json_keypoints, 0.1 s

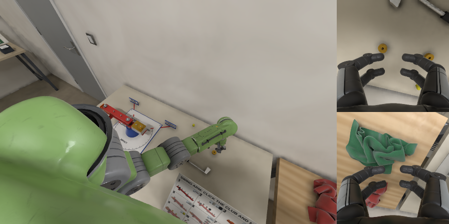R 227 -645 195, 0 0 -100, -31 95 0, 28, tips 18 -22 130, 18 22 130, -18 22 130, -18 -22 130. L 510 -49 77, -1 1 -100, -31 95 1, 34, tips 19 25 131, 18 -25 131, -18 -25 131, -18 25 131. Base. Camera 97 35 852, 52 31 -79, 51 -86 0
{"right": {"points": [227.0, -645.1, 314.6, 234.6, -668.0, 194.6, 219.5, -622.2, 194.6], "thumb": [18.4, -22.3, 130.3], "index": [18.4, 21.9, 130.4], "middle": [-18.4, 21.6, 130.3], "ring": [-18.4, -22.1, 130.4]}, "left": {"points": [510.7, -50.2, 197.3, 501.7, -23.6, 77.6, 518.5, -75.0, 77.1], "thumb": [18.6, 25.0, 130.8], "index": [18.4, -25.0, 131.2], "middle": [-18.4, -25.3, 130.9], "ring": [-18.4, 24.6, 130.9]}, "base": [0.0, 0.0, 0.000]}

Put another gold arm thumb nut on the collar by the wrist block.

{"right": {"points": [226.9, -645.2, 314.6, 234.6, -668.0, 194.5, 219.4, -622.0, 194.6], "index": [18.4, 22.5, 130.5], "middle": [-18.4, 21.6, 130.8], "ring": [-18.4, -22.4, 130.8]}, "left": {"points": [516.7, -79.5, 184.4, 509.0, -54.1, 64.3, 525.0, -105.6, 64.5], "index": [18.4, -25.1, 131.1], "middle": [-18.4, -25.4, 130.8], "ring": [-18.4, 24.7, 130.8]}, "base": [-0.1, 0.0, 0.000]}
